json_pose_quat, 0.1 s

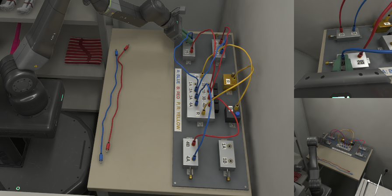R 712 268 856, 71 -1 -70, -1 -100 0, 11. Base. Camera 584 -811 1948, -3 57 -82, 100 5 0
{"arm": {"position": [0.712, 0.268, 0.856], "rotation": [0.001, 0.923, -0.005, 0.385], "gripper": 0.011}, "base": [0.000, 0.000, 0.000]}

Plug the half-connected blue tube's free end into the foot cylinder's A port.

{"arm": {"position": [0.712, 0.268, 0.855], "rotation": [0.002, 0.923, -0.004, 0.385], "gripper": 0.026}}
